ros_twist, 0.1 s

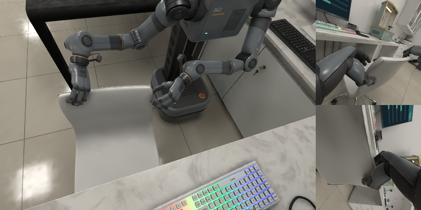R 278 -694 745, 28 -59 -76, 96 22 18, 22, tips 18 25 123, 25 65 126, 6 62 124, -13 57 121. L 329 -380 725, -20 -83 -52, -93 33 -17, 49, tips 17 -13 124, 26 -79 125, 6 -79 125, -15 -79 121. Camera 691 -553 1353, -44 24 -87, 31 95 11

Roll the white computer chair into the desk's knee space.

right_twist: {linear: {x: 0.001, y: 0.000, z: 0.000}, angular: {x: 0.00, y: 0.00, z: 0.00}}
right_gripper: {position: 0.008}
right_thumb: {thumb_x: 0.000, thumb_y: 0.000, thumb_z: 0.000}
right_index: {index_x: 0.000, index_y: 0.000, index_z: 0.000}
right_middle: {middle_x: 0.000, middle_y: 0.000, middle_z: 0.000}
right_ring: {ring_x: 0.000, ring_y: 0.000, ring_z: 0.000}
left_twist: {linear: {x: -0.013, y: -0.092, z: -0.049}, angular: {x: 0.01, y: 0.00, z: -0.06}}
left_gripper: {position: 0.041}
left_thumb: {thumb_x: 0.000, thumb_y: -0.011, thumb_z: 0.000}
left_index: {index_x: -0.002, index_y: 0.015, index_z: 0.000}
left_middle: {middle_x: 0.000, middle_y: 0.016, middle_z: 0.000}
left_ring: {ring_x: 0.001, ring_y: 0.015, ring_z: 0.000}
